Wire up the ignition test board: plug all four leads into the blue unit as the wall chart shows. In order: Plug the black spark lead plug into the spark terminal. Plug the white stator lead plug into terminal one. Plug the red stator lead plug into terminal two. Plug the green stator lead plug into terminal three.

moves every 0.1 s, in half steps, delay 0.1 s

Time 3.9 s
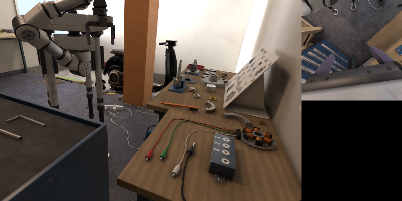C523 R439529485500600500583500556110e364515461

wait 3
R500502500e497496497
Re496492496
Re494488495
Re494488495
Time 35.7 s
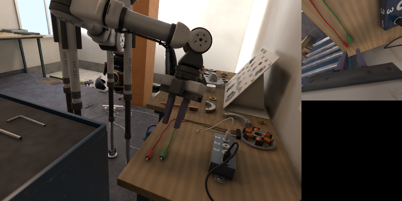C523 R514563357478589460587499451026e437492391

R455536490481466510500
R473542495490482505500
R489540498496494502500
R497530500
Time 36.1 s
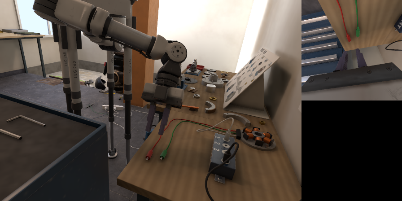C523 R506570355482582445595500470026e431494392

R500518500
hold
hold
hold
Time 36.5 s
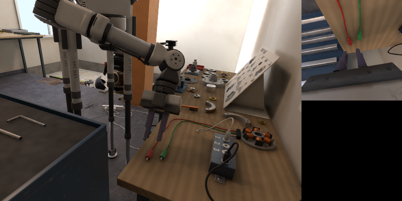C523 R506573355482582445595500469026e431495391

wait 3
R498510496
R494520492
R494538489
R494548489
R495546493
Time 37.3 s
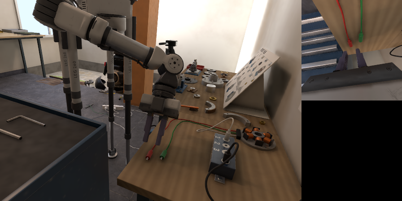C523 R505579353482582445595500469026e431499390

R497536497
R499522499
R500512500
hold
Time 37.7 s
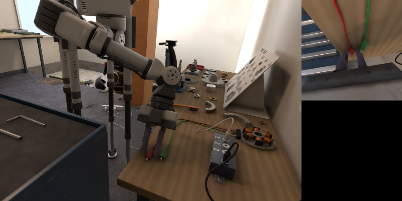C523 R505585353482582445595500469026e432502389

hold
R500502500500500500474
hold
hold
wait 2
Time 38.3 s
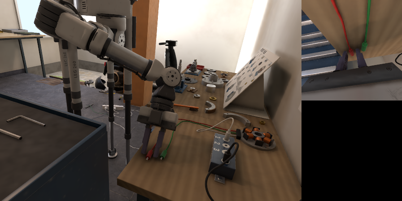C523 R505585353483582445595500470015e432502389

hold
hold
hold
R504488501
R513470501503504500500
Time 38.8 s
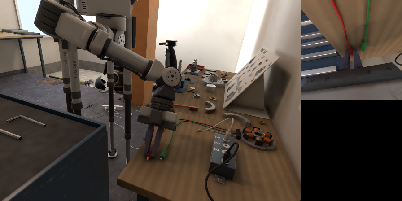C523 R505585353482582445595500469011e432502389

R526446501510516495500
R534432504519532490500
R541430505529546485500
R544440504534556479500
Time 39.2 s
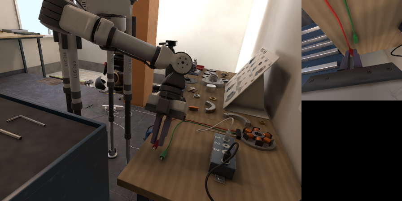C523 R511573353478589460587499451011e437498389

R546452506536558471500
R549460505536558465500
R551470505534554461500
R554478505530554457500
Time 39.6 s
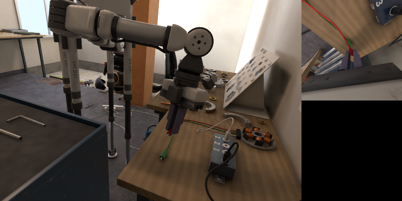C523 R521564355490599492560500420011e441503387

R554488505527552452500
R554492505524550446500
R557498505521546443500e449568503
R560500505515544441500e447580506
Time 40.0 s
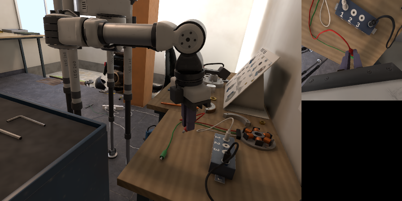C523 R533562356526596507529500404011e434513387

R561502506510542437500e440588514
R566502507506540436500e443588519
R571504507502536435500
R576504508499532438500
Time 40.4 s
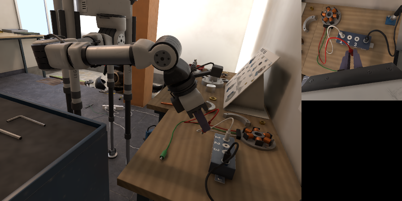C523 R546562357566575500500500400011e424531390

R574512510499522453500
R570520508497514470500
R553530507
R529534504
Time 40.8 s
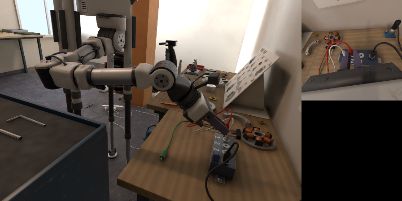C523 R559565359581557491488500401011e426543391

R510526501
R501516501
hold
hold
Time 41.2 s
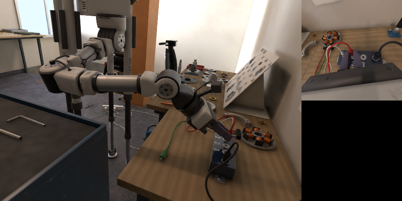C523 R561569359581557490488500401011e427545392

hold
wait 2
R499506499
R499512499
R499514499
